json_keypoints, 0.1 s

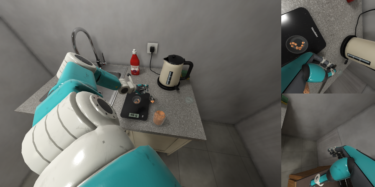R 358 -211 417, 0 0 -100, 100 -7 0, 63, tips 10 -8 81, 14 69 82, 3 70 83, -8 70 80, -19 69 68. L 332 360 145, 96 -29 2, -8 -20 98, 0, tips 11 -26 82, 14 -35 83, 3 -33 83, -8 -30 80, -17 -30 72. Head 54 49. Camera 67 64 543, 38 52 -76, 80 -59 0
{"right": {"points": [357.5, -211.7, 537.4, 316.2, -208.3, 417.3, 399.4, -213.9, 417.5], "thumb": [9.8, -7.6, 81.3], "index": [13.9, 69.4, 82.1], "middle": [2.6, 69.8, 82.7], "ring": [-8.3, 70.1, 80.3], "little": [-18.6, 68.6, 67.6]}, "left": {"points": [216.9, 395.0, 142.4, 330.9, 358.1, 154.5, 332.5, 362.1, 134.9], "thumb": [10.7, -26.0, 81.7], "index": [13.5, -34.9, 82.7], "middle": [3.1, -33.0, 82.9], "ring": [-8.1, -30.0, 79.6], "little": [-17.5, -29.9, 72.0]}, "head": [0.935, 0.862]}

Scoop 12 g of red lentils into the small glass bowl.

{"right": {"points": [357.7, -211.7, 537.3, 316.4, -208.4, 417.2, 399.6, -214.0, 417.4]}, "left": {"points": [194.2, 424.9, 133.2, 312.0, 403.2, 145.5, 313.1, 407.5, 126.1], "thumb": [11.3, -37.1, 77.4], "index": [13.0, -28.7, 80.4], "middle": [2.5, -29.4, 81.1], "ring": [-7.7, -28.4, 78.7], "little": [-17.4, -29.9, 72.0]}, "head": [0.933, 0.862]}
